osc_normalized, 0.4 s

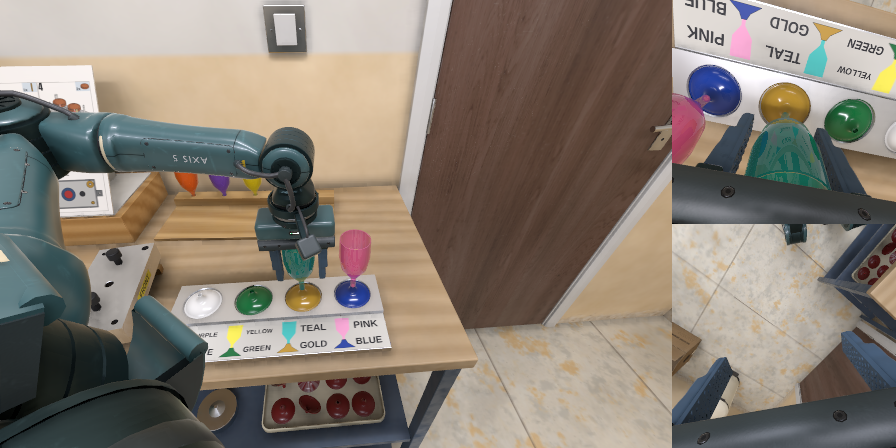R 378 -247 333, 0 0 -100, 0 100 0, 110. L 348 291 83, 2 2 -100, -63 77 0, 59. Base. Head 35 38. Camera 101 49 450, 65 45 -61, 57 -82 0

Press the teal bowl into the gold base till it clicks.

[0.000, 0.000, 0.000, 0.000, 0.000, 0.000, -1.00, -0.004, 0.004, -0.078, -0.020, 0.034, -0.003, -0.08, 0.000, 0.000, 0.000, 0.000, 0.000]
